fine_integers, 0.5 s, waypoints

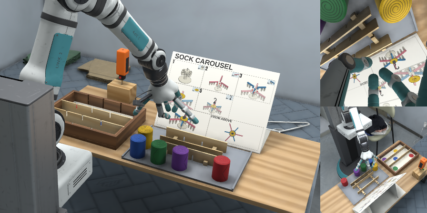R 563 -194 486, 40 -15 -91, 92 -1 40, 19, tips 0 -17 147, 112 -36 129, 10 14 146, -10 14 147, -112 -37 129. Camera -841 -644 1257, 84 29 -46, 35 -93 6
56251,-19377,48571,19777,18872,2587,1861,0,-1737,14663,11229,-3627,12943,1027,1377,14648,-1048,1384,14665,-11240,-3662,12937

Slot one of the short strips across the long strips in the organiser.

56140,-28057,45138,20385,19373,1392,1888,0,-1810,14620,11259,-3628,12917,1079,1365,14684,-1089,1367,14715,-11180,-3595,13027
